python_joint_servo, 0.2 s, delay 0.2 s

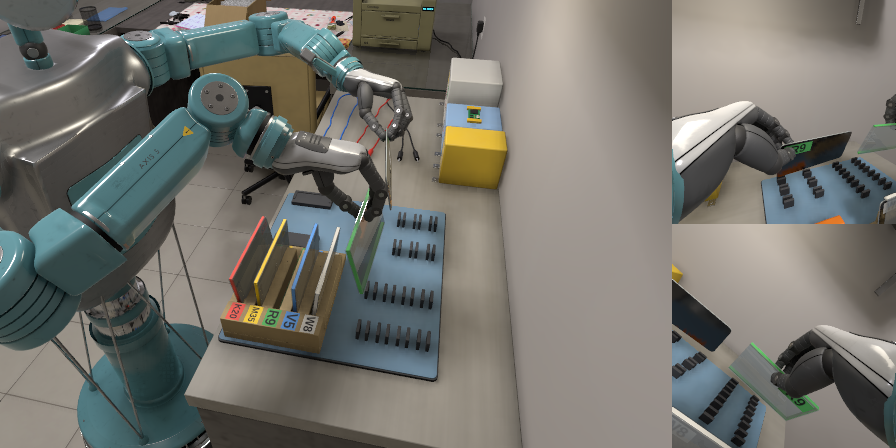R joints 101 27 -72 98 41 -79 60, 635 -73 202, 40 5 -91, 91 13 40, 1, tips 18 40 122, 22 57 124, 5 56 123. L joints 96 59 -79 109 55 -33 86, 615 163 185, 33 -70 -63, -94 -15 -32, 0, tips 16 -43 121, 22 -56 123, 5 -54 120. Torso joints 269. Base. Camera 751 -537 586, -24 72 -65, 95 31 0
right.servo_j([1.767, 0.467, -1.257, 1.710, 0.716, -1.372, 1.055])
right.gripper.move(0.001)
right.move_thumb(0.018, 0.040, 0.122)
right.move_index(0.022, 0.057, 0.124)
right.move_middle(0.005, 0.056, 0.123)
left.servo_j([1.671, 1.032, -1.372, 1.900, 0.961, -0.584, 1.501])
left.gripper.move(0.000)
left.move_thumb(0.016, -0.043, 0.121)
left.move_index(0.022, -0.056, 0.123)
left.move_middle(0.005, -0.054, 0.120)
torso.move(0.269)
base.move(0.000, 0.000, 0.000)

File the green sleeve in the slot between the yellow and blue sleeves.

right.servo_j([1.753, 0.519, -1.257, 1.855, 0.672, -1.412, 1.118])
right.gripper.move(0.000)
right.move_thumb(0.019, 0.057, 0.115)
right.move_index(0.021, 0.048, 0.120)
right.move_middle(0.005, 0.048, 0.119)
left.servo_j([1.475, 1.090, -1.237, 2.092, 0.461, -0.602, 1.819])
left.move_thumb(0.019, -0.059, 0.113)
left.move_index(0.021, -0.047, 0.119)
left.move_middle(0.005, -0.047, 0.117)
